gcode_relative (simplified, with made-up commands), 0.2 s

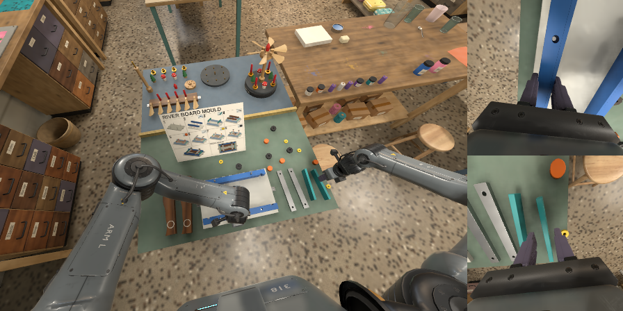R 329 -522 911, 0 0 -100, 8 -100 0, 36. L 243 -27 922, 0 0 -100, 100 0 0, 28. Base. Head -12 67. Camera 217 -12 1707, 38 -8 -92, -20 -98 0

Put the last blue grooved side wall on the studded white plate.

T1 G91 G1 X-2.9 Y-0.3 Z-27.9
T2 G91 G1 X0.1 Y0.1 Z-24.4 A0.0 B0.0 C0.0 S0.4
